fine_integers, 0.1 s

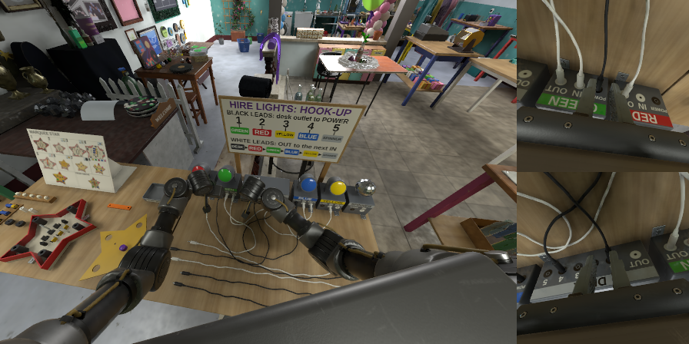R 547 -96 79, 33 -12 -94, 37 93 1, 21. L 615 85 77, 33 -12 -94, 34 94 0, 21. Base. Camera 127 -16 768, 65 -14 -75, -21 -98 0
54707,-9557,7854,5203,27396,-865,2140,61529,8542,7724,4801,27504,-857,2127,0,0,0

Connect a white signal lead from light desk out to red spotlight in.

51400,-11582,9328,6393,26903,-842,2140,59571,9854,9306,3594,27671,-643,2127,4,0,0
